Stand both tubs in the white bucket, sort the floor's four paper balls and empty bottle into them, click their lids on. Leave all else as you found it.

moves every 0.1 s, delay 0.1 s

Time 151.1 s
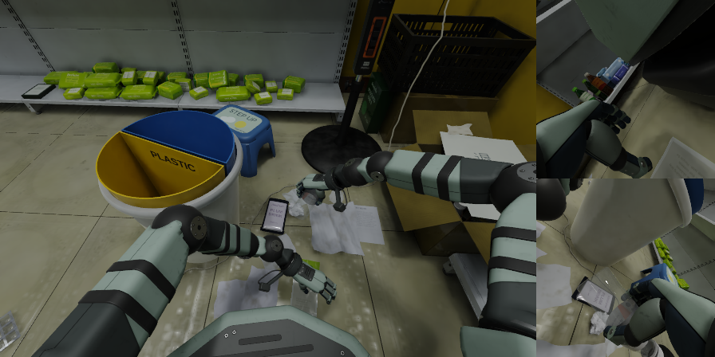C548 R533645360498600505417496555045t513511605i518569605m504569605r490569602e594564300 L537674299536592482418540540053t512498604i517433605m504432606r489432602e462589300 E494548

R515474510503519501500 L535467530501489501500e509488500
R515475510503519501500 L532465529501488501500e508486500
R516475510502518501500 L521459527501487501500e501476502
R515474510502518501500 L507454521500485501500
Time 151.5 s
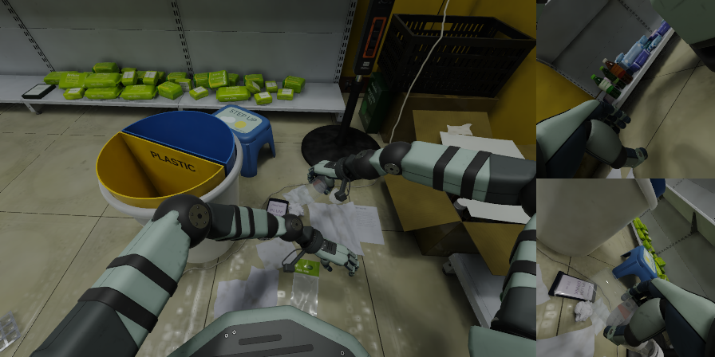C548 R540635365498600509435492576045t513511605i518569605m504569605r490569602e599560295 L551659311536592489411538526044t513489604i517433605m504432606r489432602e465582300 E494548

R515474510502518501500 L489453513500485501500
R515474510502518501500 L474454503500486502500
R515475510502519501500 L464458497500488502500
R515475510502519501500 L459461493500489501500
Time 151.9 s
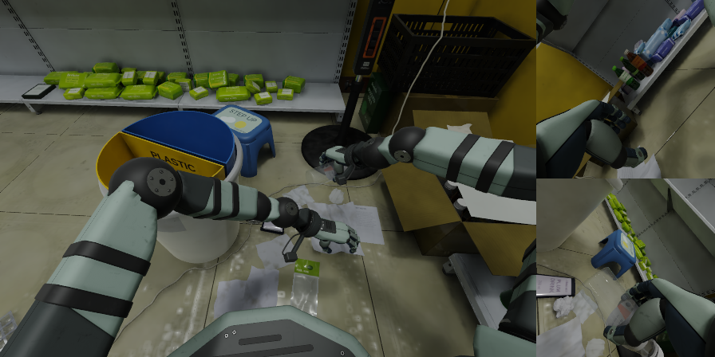C548 R547624369499599512458489590045t513511605i518569605m504569605r490568602e601555292 L545639316536593497407536507044t513489604i517433605m504432606r489432602e457563301 E494548

R515475510502518500500 L457463492500490501500
R515474510502518500500 L457464492500490501500e459462483
R514474510502519501500 L458464491499490501500e459465478
R514475509502519501500 L459464491499490501500e461465473
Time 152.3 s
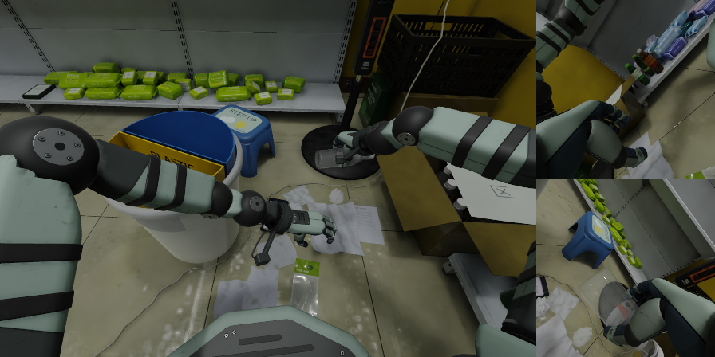C548 R554613374501599515485486598045t513511605i518569605m504569605r490568602e599550291 L527623313535594503407535492044t513489604i517433605m504432606r489432602e440543296 E494548

R513474507503519500500 L457463492500490502500e462465467
R511474506503518500500 L457463492500490502500
R508476503502518500500 L458465492499490502500
R506476501502519500500 L458465493499490501500
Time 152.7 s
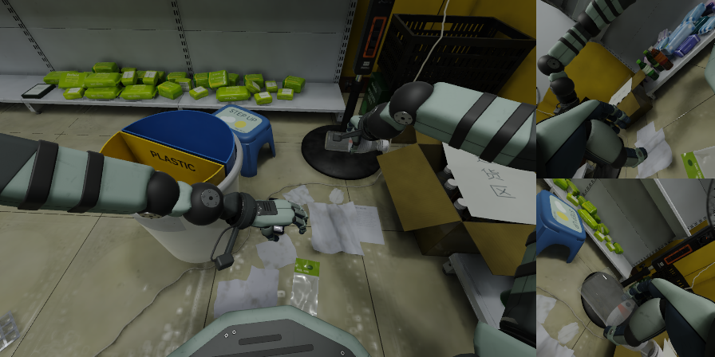C548 R559602377504598517512482598045t513511605i518569605m504569605r490568602e595545292 L508608310532594508408533477044t513489604i517433605m504432606r489432602e423528282 E494548

R504477498502519500500 L457465495500490501500
R502477495502518500500 L456466497500489502500
R499477492502519499500e472480503 L454468501499489502500
R496478490502519499500e467477502 L453471506499489502500e466505455
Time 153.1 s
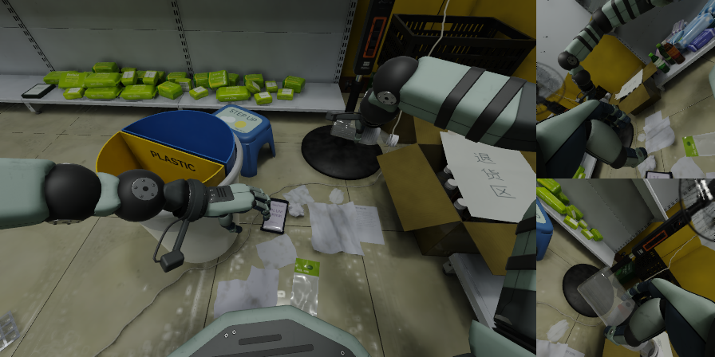C548 R561593376509598518539480590045t513511605i518569605m504569605r490568602e587538294 L490593309529595512413531463044t513489604i517433605m504432606r489432602e408519261 E494548

R494478488502519499500e465477500 L452474511500489502500e462518464
R493480485502518499500e464478498 L452476515500488502500e463526473
R491481484502517499500e461478495 L452480520499488502500e469529482
R490483484501516499500e459479492 L452483524499488502500e476528491
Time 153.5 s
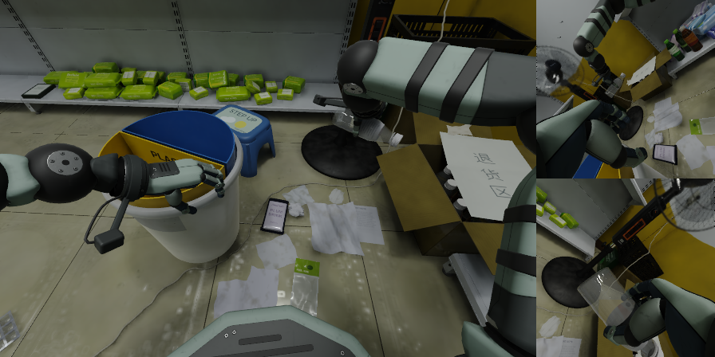C548 R559584371515597518561477576045t513511605i518569605m504569605r490568602e573528294 L469582314525596516420529448044t513489604i517433605m504432606r489432602e392526244 E494548

R491485485501514499500e461482491 L453487527499489501500e482525499
R492486486501512499500e465485491 L455489529500489501500e487521504
R493489489501510499500e471490492 L459492530500490502500e493513508
R495491491501508500500e477494494 L462494529499491502500
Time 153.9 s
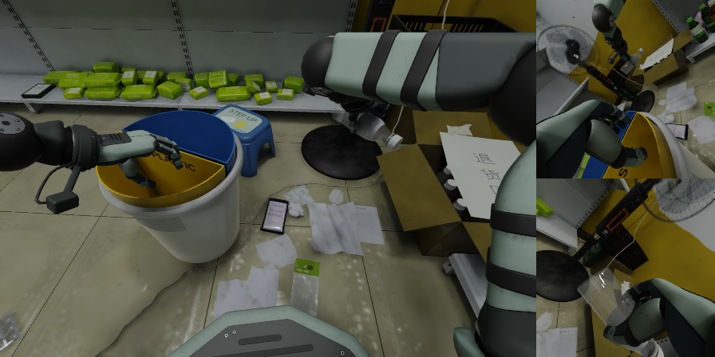C548 R555578365520597516575474561045t513511605i518569605m504569605r490568602e557520290 L449577326521596519429528435044t513489604i517433605m504432606r489432602e384537242 E494548

R498495495500505500500e487498497 L467496525499492501500
R499498497 L472496522500493501500
R500500499 L477496519500494501500
L482497514500495501500
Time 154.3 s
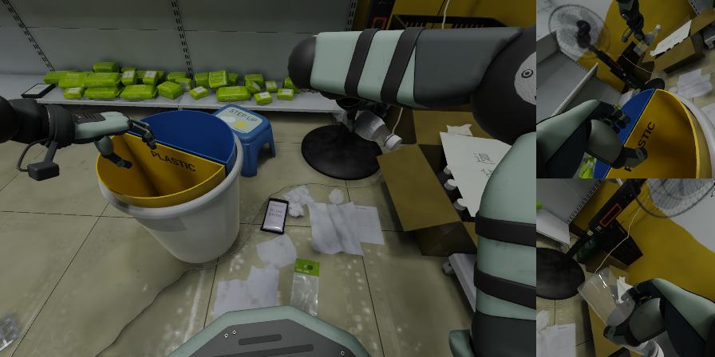C548 R554577363521597515578474557045t513511605i518569605m504569605r490568602e551518288 L435576337517597519437526427044t513489604i517433605m504432606r489432602e384538245 E494548

L490498508
hold
hold
hold
hold
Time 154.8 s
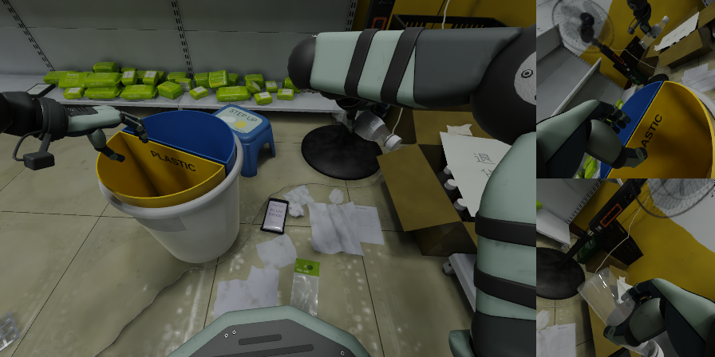C548 R554577363521597515578474557045t513511605i518569605m504569605r490568602e551518288 L431575340516597520439526425044t513489604i517433605m504432606r489432602e385537247 E494548

hold
L501499499
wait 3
B499501506
B498502516
Rt498521496i501489499m499494499 B497503528
B496503539
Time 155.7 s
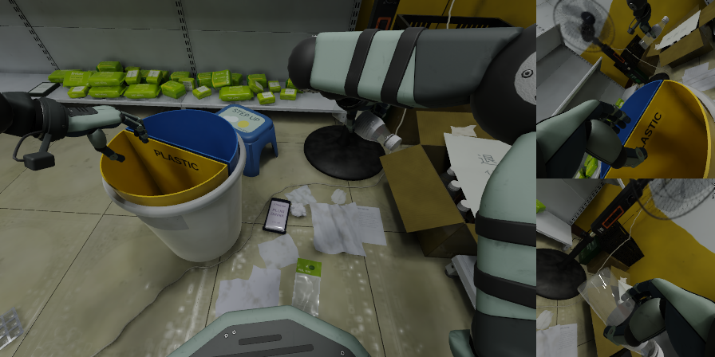C548 R554577363521597515578474557045t513511605i518569605m504569605r490568602e551518288 L431575340516597520439526425044t513489604i517433605m504432606r489432602e385537246 E494548

B495504549
B494505558
L500499499 B493506566
Rt501521496r500496499 B493506572
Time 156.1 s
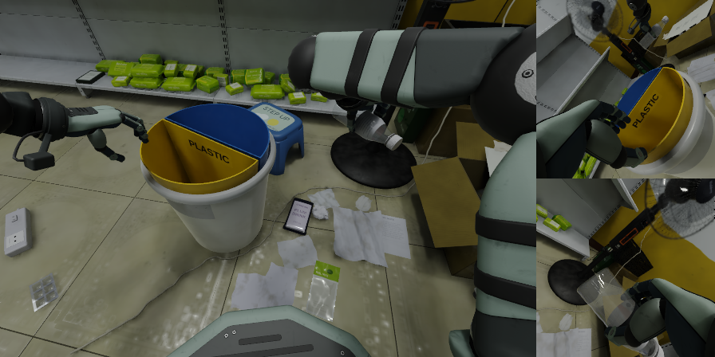C548 R554577363521597515578474557045t512511604i519569605m503569605r490569602e551518288 L431575340516597520439526425044t513489604i517433605m504432606r489432602e385537246 E494548

B492506576
B492507579
B491507579
B491507579
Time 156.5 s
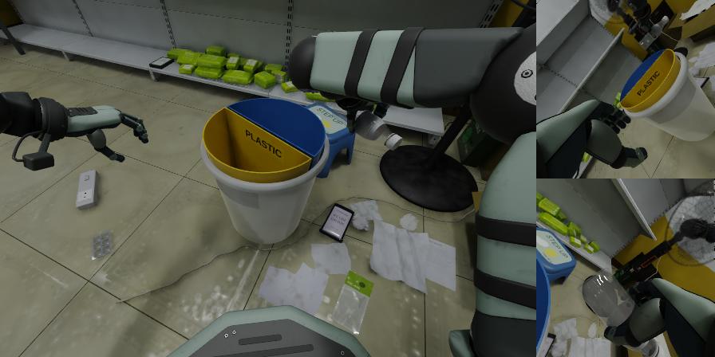C548 R554577363521597515578474557045t512511604i519569605m503569605r490569602e551518288 L431575340516597520439526425044t513489604i517433605m504432606r489432602e385537246 E494548

B492506574
B493506570
B494506563
B494505556
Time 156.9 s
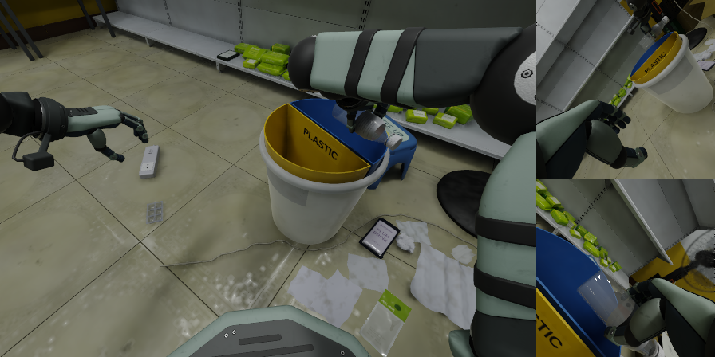C548 R554577363521597515578474557046t512511604i519569605m503569605r490569602e551518288 L431575340516597520439526425044t513489604i517433605m504432606r489432602e385537246 E494548

B495504546
B496503536
B498502525
B499501514
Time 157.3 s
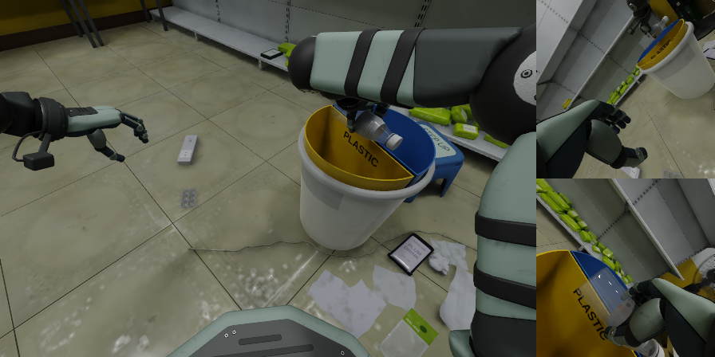C548 R554577363521597515578474557046t512511604i519569605m503569605r490569602e551518288 L431575340516597520439526425044t513489604i517433605m504432606r489432602e385537246 E494548

Rt502521496i499489499m501494499
hold
hold
hold
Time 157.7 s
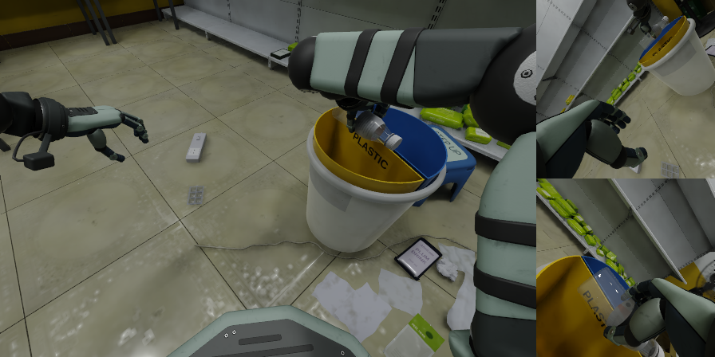C548 R554577363521597515578474557046t513511604i518569605m503569605r490569602e551518288 L431575340516597520439526425044t513489604i517433605m504432606r489432602e385537246 E494548

Rt501524495i500487499m500493499r500496500
Rt501527494i500485498m500492499r500495500e492496495
Re483492489
Re479491487
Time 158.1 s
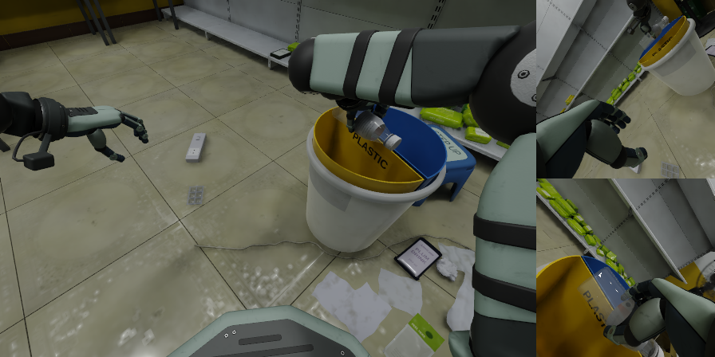C548 R554577363521597515578474557045t513511605i518569605m503569605r489568602e550518287 L431575340516597520439526425044t513489604i517433605m504432606r489432602e385537246 E494548

Rt501526494m500493499e478493486
R500499500t501525495i500487499e477494487
Rt500521496i500489499m500494499r500496499e477496488
R500509499t500510499i500495500m500497500r500498500
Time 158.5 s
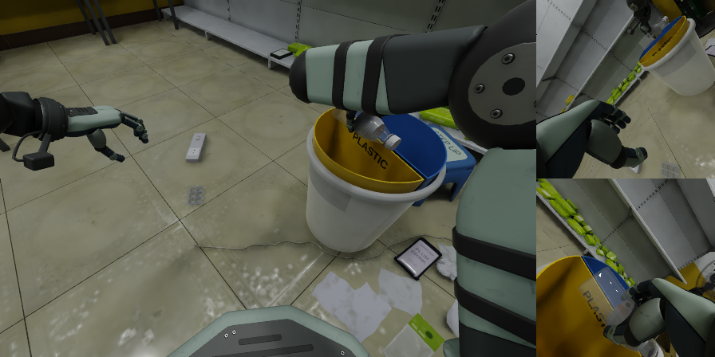C548 R554577363521597515578474557045t513511605i518569605m503569605r489568602e541514282 L431575340516597520439526425044t513489604i517433605m504432606r489432602e385537246 E494548

R499525499t500500499i500500499m501500500r500501500e494506505
R499534500t500499500i500501500m500501500
R499532500501499500500r500501500
R499527500t500501500i500501500m500501500r500501500
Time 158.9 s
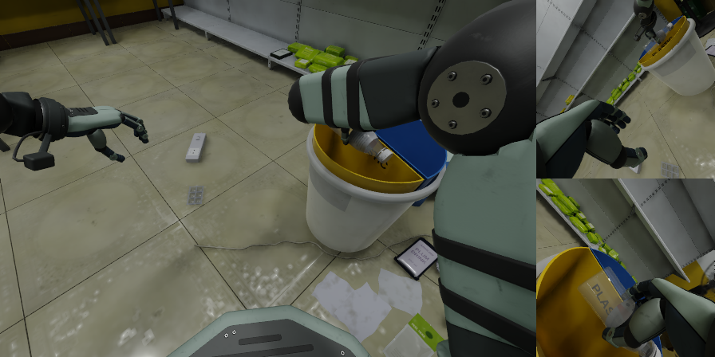C548 R553587363521597515578474557050t513508604i518571605m504570605r489569602e537516283 L431575340516597520439526425044t513489604i517433605m504432606r489432602e385537246 E494548

R498523499t500499500i500502500m500502500r500502500
R499514499t500495500i500506500m500506500r500505500
Rt500490500i500508500m500508500r500508500
R500491500t499490500i499510500m500510500r500510500
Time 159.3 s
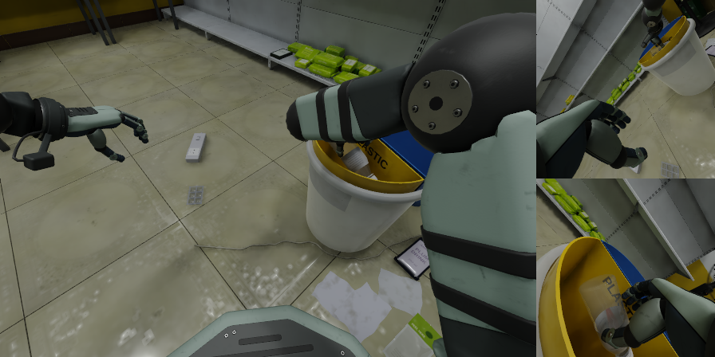C548 R553595363521597515578474557056t513505604i518575605m503574605r489573602e536519286 L431575340516597520439526425044t513489604i517433605m504432606r489432602e385537246 E494548

R500479500t499490500i499509500m500511500r500510500
R503465498t500491499i500509499m500511500r500511500
R507455496t500493499i500506499r500507500
R521461490499500501500r500506500
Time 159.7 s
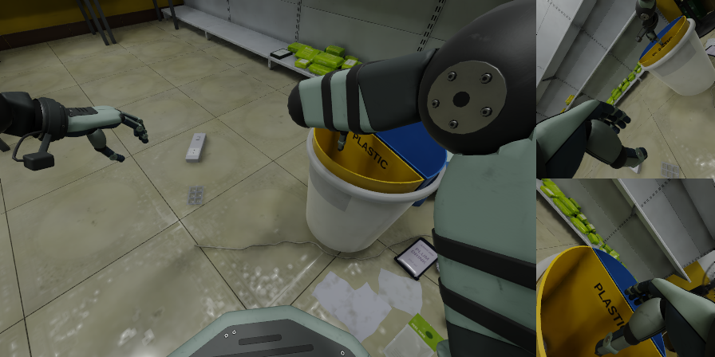C548 R554585363521597516578474557080t513493604i518587605m503587606r489586602e537516283 L431575340516597520439526425044t513489604i517433605m504432606r489432602e385537246 E494548

R538476482499500502500
R549489477498500503500
R552493475
R553497476498500502500
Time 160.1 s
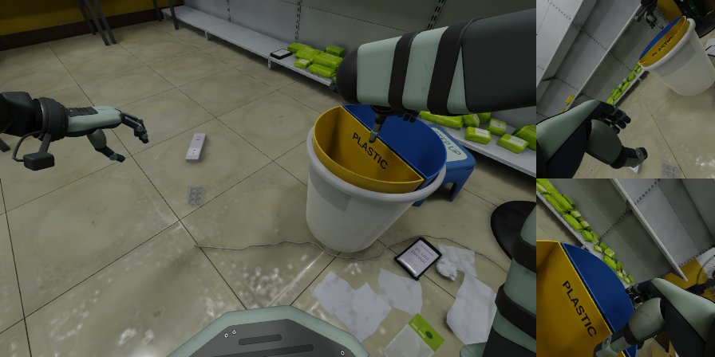C548 R569575355518597514578477558080t513490603i518589604m503589605r489590602e548508273 L431575340516597520439526425044t513489604i517433605m504432606r489432602e385537247 E494548

R553501477498500502500
R553505478498500502500
R553509479499500502500e527499483
R545510483499500502500e490495489
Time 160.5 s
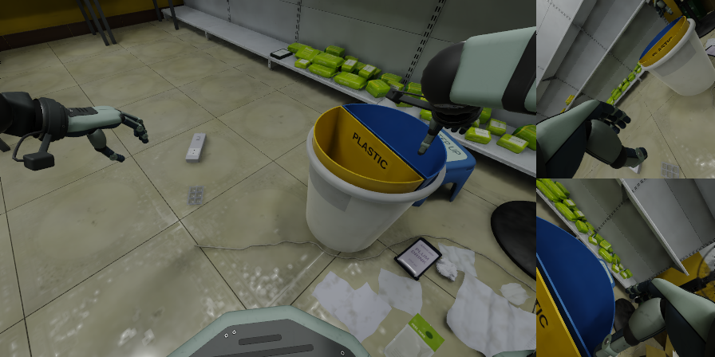C548 R592577345515598511579481559080t513490603i518589604m503589605r489590602e564505264 L431575340516597520439526425044t513489604i517433605m504432606r489432602e385537247 E494548

R533506487e474494496
R527503489499500501500e489498498
R527506489e505501499
R533511487499500501500e515502500
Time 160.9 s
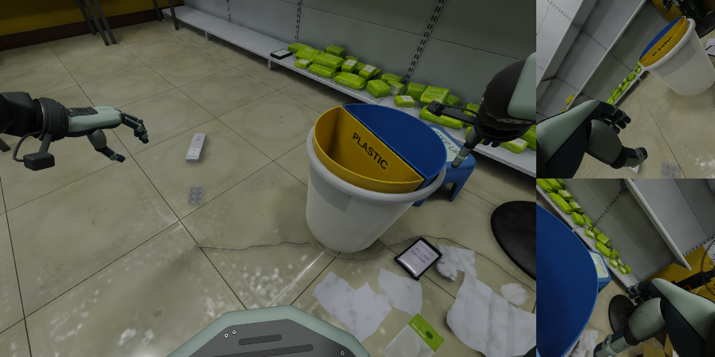C548 R606580340513599509579484559080t513490603i518589604m503589605r489590602e561503261 L431575340516597520439526425044t513489604i517433605m504432606r489432602e385537247 E494548

R541518484499500502500e521504503
R544527483498500503500e519507510
R541533484498500502500e513510520
R536539486499500502500e510513528
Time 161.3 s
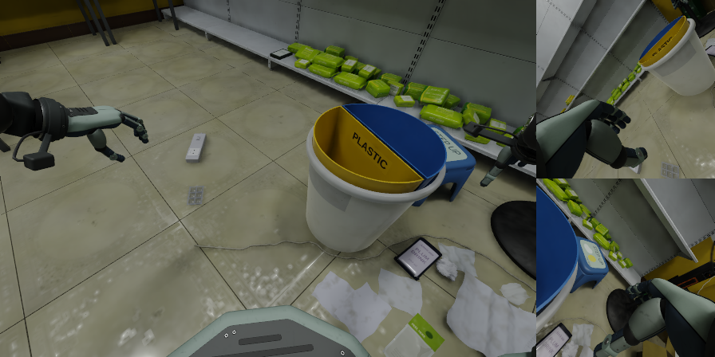C547 R623589333510599507580488559080t513490603i518589604m503589605r489590602e568505262 L431575340516597520439526425044t513489604i517433605m504432606r489432602e385537247 E494548

R530544488499500502500e514518531
R525549490498500502500e522522529
R519551492498500502500
R516553493499500502500
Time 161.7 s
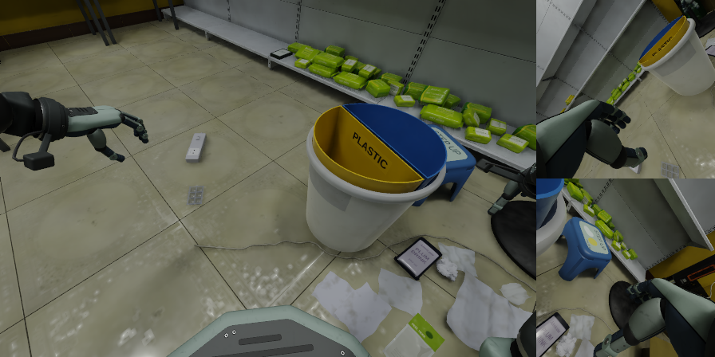C548 R635609328506600504580492559080t513490603i518589604m503589605r489590602e575512274 L431575340516597520439526425044t513489604i517433605m504432606r489432602e385537247 E494548

R514554493499500502500
R513554494499500502500
R513554494499500502500
R513555494499500502500
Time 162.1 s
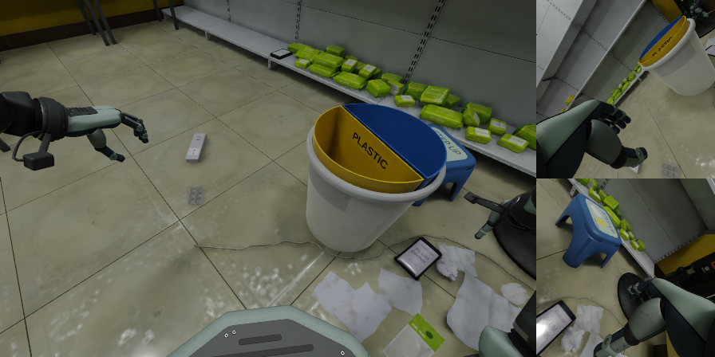C548 R641632326503600503580496560080t513490603i518589604m503589605r489590602e588525282 L431575340516597520439526425044t513489604i517433605m504432606r489432602e385537247 E494548

R513555494499500502500
R511552495499500501500
R508549496499500501500
R504544498
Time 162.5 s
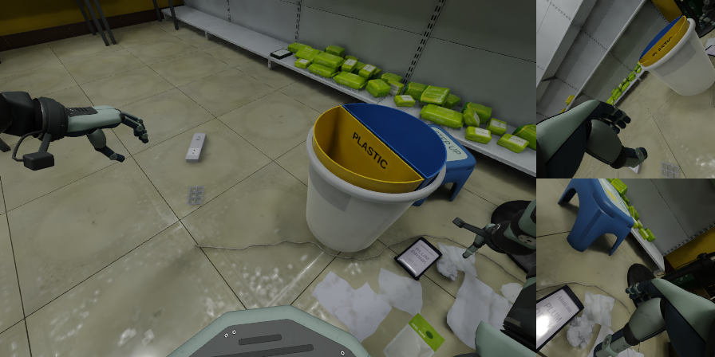C548 R646656323500600500580499559080t513490603i518589604m503589605r489590602e599543288 L431575340516597520439526425044t513489604i517433605m504432606r489432602e385537247 E494548

R502538499
R501532499
R500526499
R500515500
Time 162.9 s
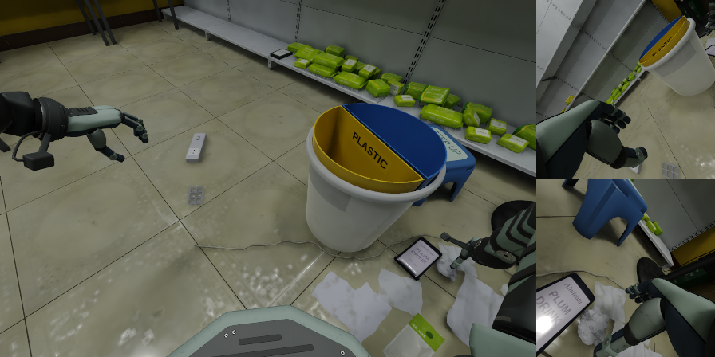C548 R647672322500600500581500559080t513490603i518589604m503589605r489590602e604558291 L431575340516597520439526425044t513489604i517433605m504432606r489432602e385537246 E494548

R500505500
hold
hold
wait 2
R499499501
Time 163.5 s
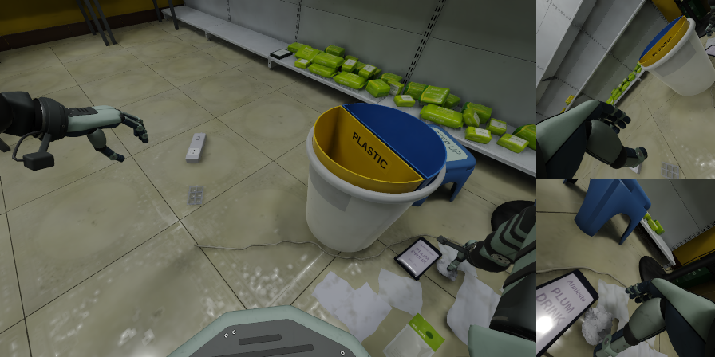C548 R647674322500600500581500559080t513490603i518589604m503589605r489590602e604562291 L431575340516597520439526425044t513489604i517433605m504432606r489432602e385537247 E494548

hold
hold
hold
R500510499t500506501i500498501m500498500r500497500
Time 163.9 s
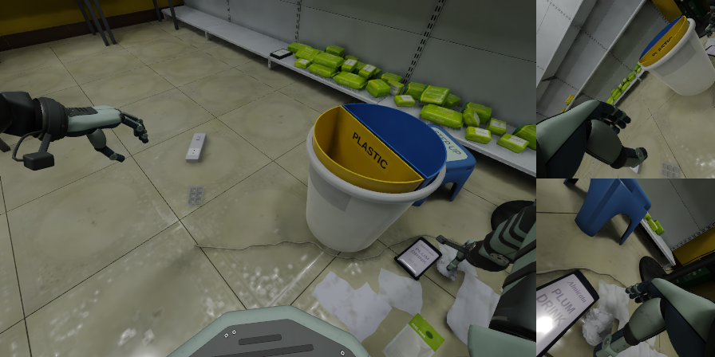C548 R646674323500600500581500559080t513490603i518589604m503589605r489590602e604562291 L431575340516597520439526425044t513489604i517433605m504432606r489432602e385537247 E494548

R499520498500499500500t500510501i500494501m500494500r500494500
R499524498t500512501i500491501m500491500r500491500
R499522499t500511500i500490500m500489500r500490500
R499519499500500500500t500511500i500490500m500489500r500489500
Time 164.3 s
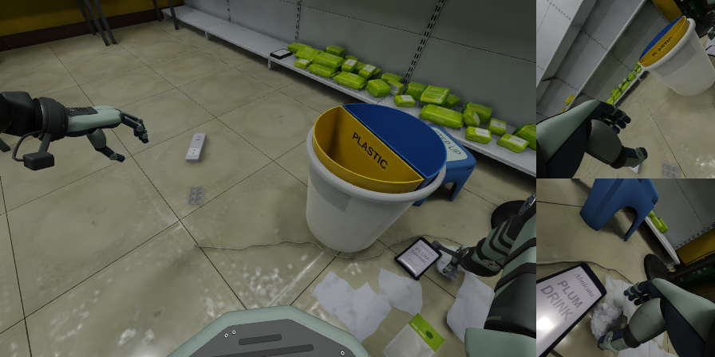C548 R646683322500600500580500560068t513501605i518581605m503582605r489583602e604568292 L431575340516597520439526425044t513489604i517433605m504432606r489432602e385537247 E494548

R499515499t500511500i500490500m500489500r500489500
R497509498t500512500i500490500m500489500r500489500
R494503496t500512500i500489500m500489500r500489500
R493499495t500510500i500489500m500489500r500489500
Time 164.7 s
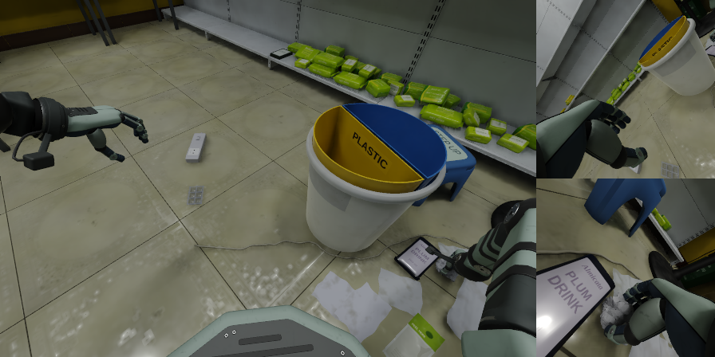C548 R645688321500600500580500560042t513514605i518569605m503569606r489569602e604575293 L431575340516597520439526425044t513489604i517433605m504432606r489432602e385537246 E494548

R493498495t500503500i500490500m500495500r500495500
R493499495t500503500i500495500m500494500r500495500
R494500495t500506498i500496499m500497499r500494500
R496499497t502521494i500489497m500493498r500493500
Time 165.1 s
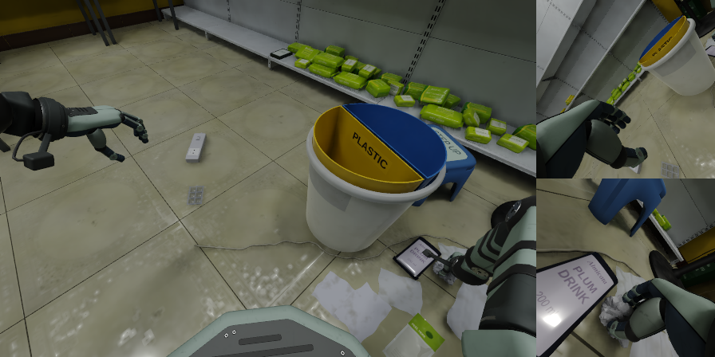C548 R642688319500600500580500560028t513519605i518559606m503560606r489561603e604574293 L431575340516597520439526425044t513489604i517433605m504432606r489432602e385537247 E494548

R498499498t503533487i499482494m500490497r500494500
Rt503528488m500491497
Rt501515494i500490497m500494498r500495499
Rt500505499i501494499m500497500
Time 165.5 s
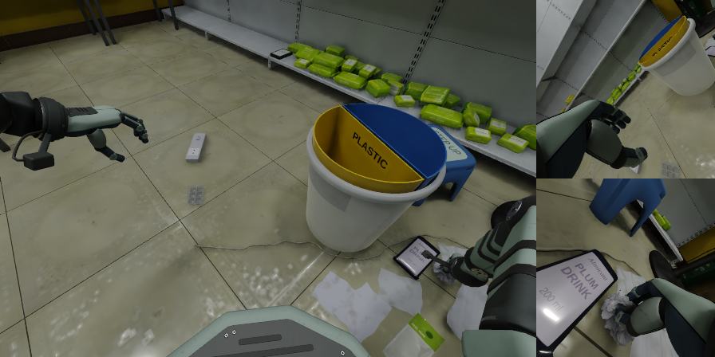C548 R642688319500600500580500560002t514538600i516551603m503553603r489555603e604573293 L431575340516597520439526425044t513489604i517433605m504432606r489432602e385537247 E494548

Rt499500501i501496500r501495499
Rt499499501i500497500m500498501r501495500
Rt499499500i500498500r500495500
Rt499500500
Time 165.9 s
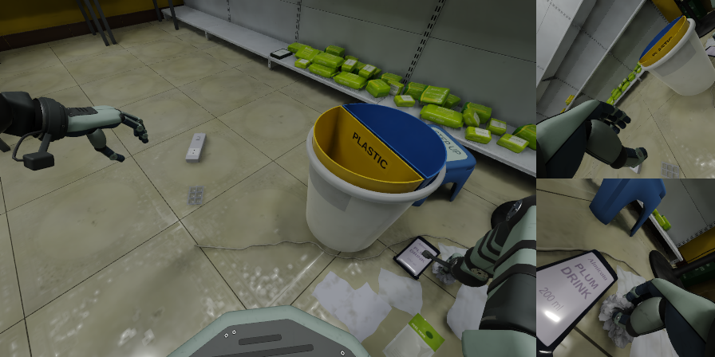C548 R642688319500600500580500560008t514532603i518551605m503553605r490551603e604573293 L431575340516597520439526425044t513489604i517433605m504432606r489432602e385537247 E494548

R500500500t499500500i500498500m500499500
Rt499500500i500499500
R500499500t499500500
R500492500
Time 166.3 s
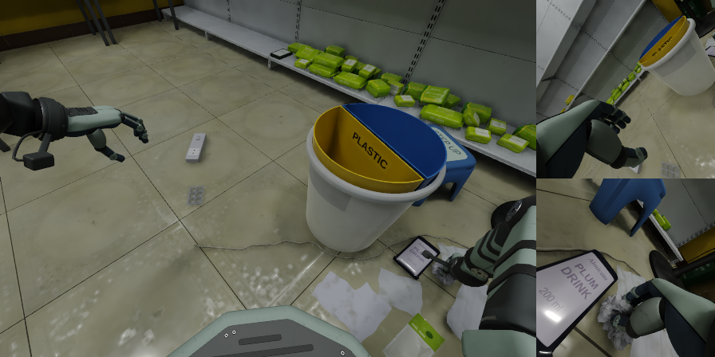C548 R642688319500600500580500560012t513528604i518552605m503552605r489549603e604573293 L431575340516597520439526425044t513489604i517433605m504432606r489432602e385537247 E494548

R500484500t499501500
R500477500i500499500
R500474500t500501500i499500500
R501474500
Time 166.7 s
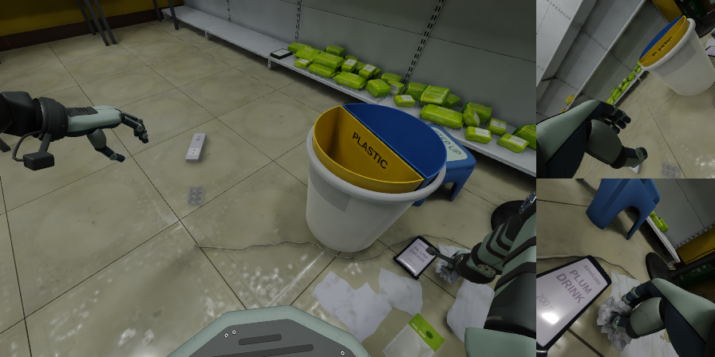C548 R641681319500600500580500560013t513526604i518552605m503552605r489549603e604568292 L431575340516597520439526425044t513489604i517433605m504432606r489432602e385537247 E494548

R501478499r501498500
R500486499i501499500
hold
hold
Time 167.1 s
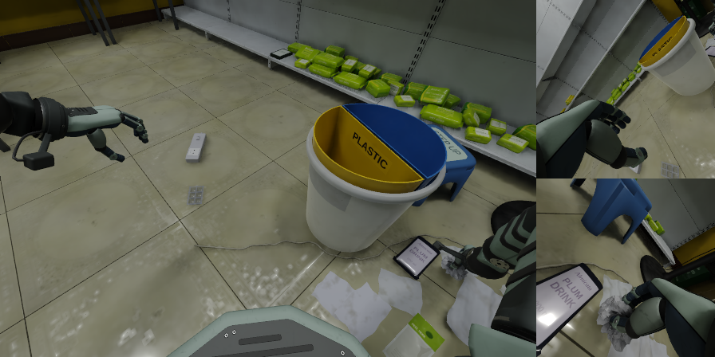C548 R642674318500600500580500560014t513526605i517553606m503552605r490548603e604559291 L431575340516597520439526425044t513489604i517433605m504432606r489432602e385537247 E494548

Rt499502500
hold
hold
hold
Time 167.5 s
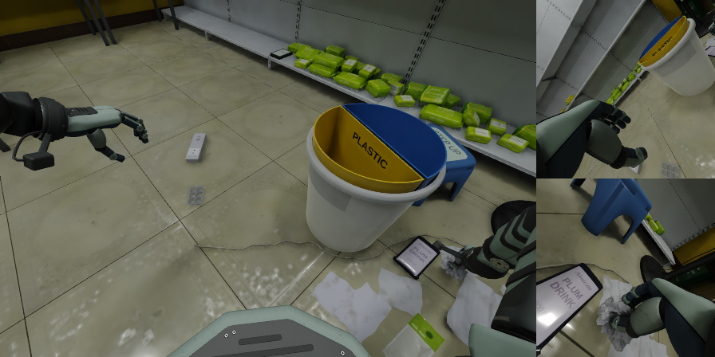C548 R642674318500600500580500560014t513525605i518552606m503552605r490548603e604559291 L431575340516597520439526425044t513489604i517433605m504432606r489432602e385537247 E494548

hold
hold
hold
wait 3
R500488501
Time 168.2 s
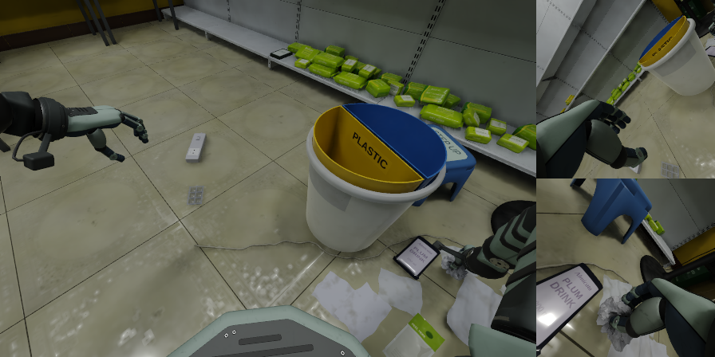C548 R642674318500600500580500560014t513526605i518552606m503552605r490548603e604559291 L431575340516597520439526425044t513489604i517433605m504432606r489432602e385537247 E494548

R499475503500499500500
R497463508501495499500
R495457511502491499500
R493451514503488499500
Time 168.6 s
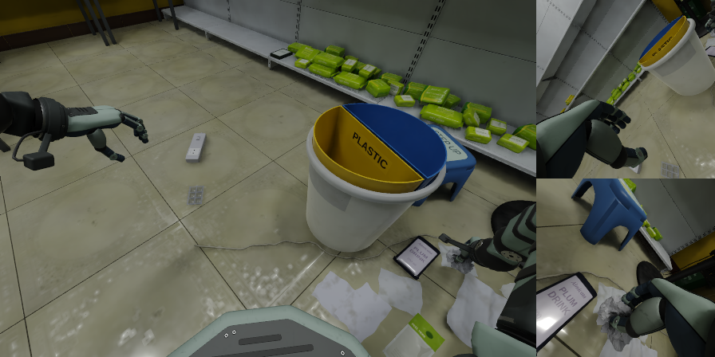C548 R641662321501600501577499564014t513526605i518552606m503552605r490548603e602551290 L431575340516597520439526425044t513489604i517433605m504432606r489432602e385537247 E494548

R492450516503486499500
R491450517503485498500
R491449517503485498500
R491449517504485499500
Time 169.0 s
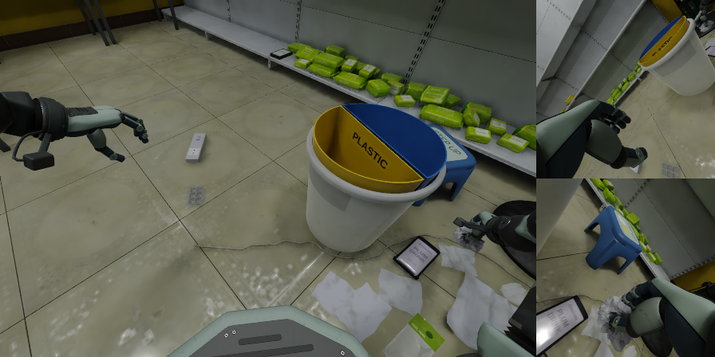C548 R637641328502600506562494578014t513526605i518552606m503552605r490548603e596535286 L431575340516597520439526425044t513489604i517433605m504432606r489432602e385537247 E494548

R492450517504485499500
R492450517503485499500
R492450517503485499500
R492449517503485498500
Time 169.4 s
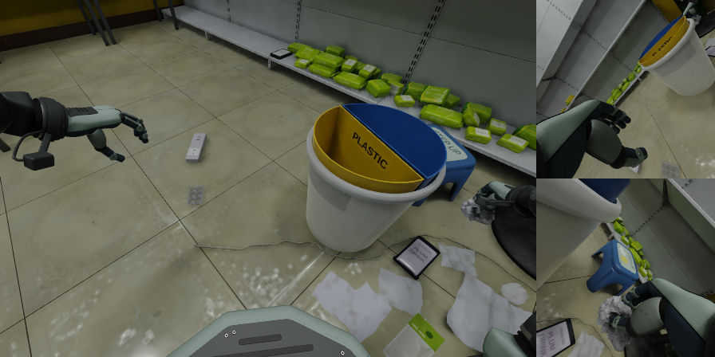C548 R634620336502599511543489590014t513526605i518552606m503552605r490548603e590524279 L431575340516597520439526425044t513489604i517433605m504432606r489432602e385537247 E494548

R491450517504485498500
R492449517504485499500
R492450517503485499500e492491494
R490450518503484498500e493494496
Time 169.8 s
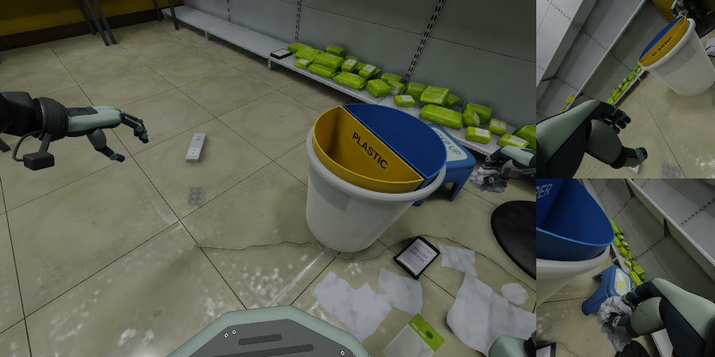C548 R630598344501599517521483596014t513526605i518552606m503552605r490548603e587517272 L431575340516597520439526425044t513489604i517433605m504432606r489432602e385537247 E494548

R487454519503485499500e498496494
R481457522504486499500
R474463525503487499500
R467474528503488499500
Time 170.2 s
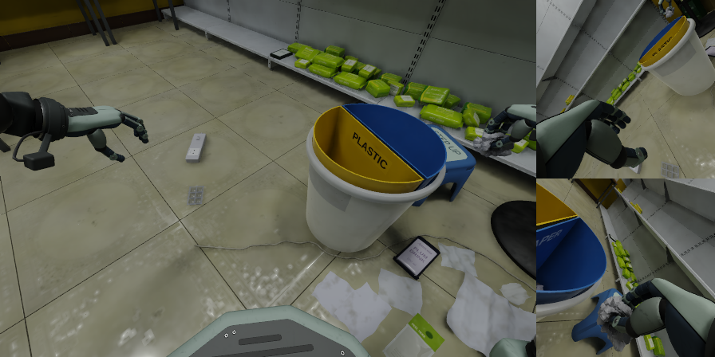C548 R624579353500598522500478598014t513526605i518552606m503552605r490548603e584515270 L431575340516597520439526425044t513489604i517433605m504432606r489432602e385537247 E494548

R461484530503490500500
R458495530502493500500
R456502529501495500500
R456506528501496500500
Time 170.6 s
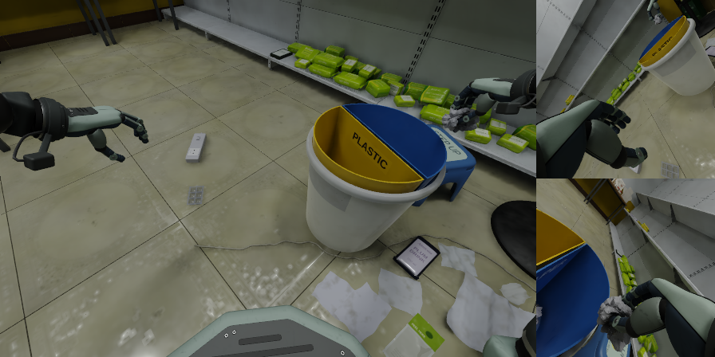C548 R607574366497597524487476596014t513526605i518552606m503552605r490548603e580515274 L431575340516597520439526425044t513489604i517433605m504432606r489432602e385537247 E494548

R457510527501497501500
R465519522501498501500
R476529515501498500500
R488533507
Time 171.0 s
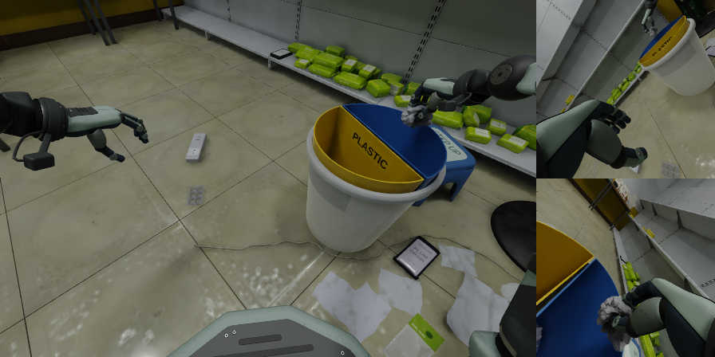C548 R590580376495597525483475595014t513526605i518552606m503552605r490548603e573516282 L431575340516597520439526425044t513489604i517433605m504432606r489432602e385537246 E494548

R496532502
R500527500
R501522499
R500512499
